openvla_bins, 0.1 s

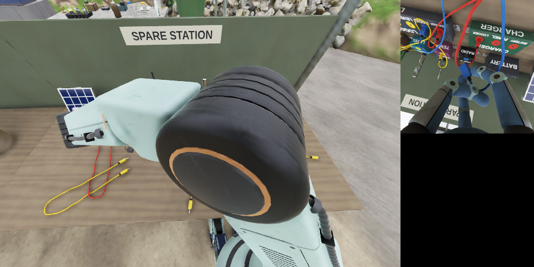R -241 -55 548, 10 -18 98, -95 -31 4, 21, tips 0 28 101, 13 8 147, -11 -5 142. Base. Head -3 54. Camera 581, 0 -58 -81

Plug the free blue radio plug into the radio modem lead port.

128 119 131 130 124 154 10 128 128 128 128 128 128 128 128 128 128 128 128 128 128
